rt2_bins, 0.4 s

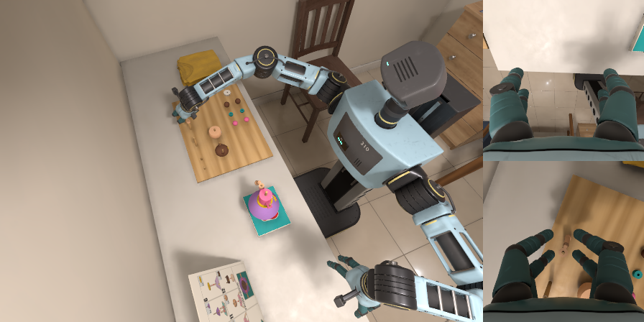R 624 -478 108, 17 -47 -87, -94 -34 0, 28, tips 19 -22 131, 19 22 131, -19 22 131, -19 -22 131. L 377 361 211, 0 0 -100, 0 -100 0, 112, tips 19 66 131, 19 -66 131, -19 -66 131, -19 66 131. Base. Camera 635 244 945, -16 -43 -89, -92 39 -2

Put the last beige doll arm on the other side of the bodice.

0 128 129 128 128 128 128 191 128 128 128 128 128 128 128 128 128 128 128 128 128 128 128 128 128 128 0 128 128 128 128 128 128 128 128 128 128 128 128 128 128 128
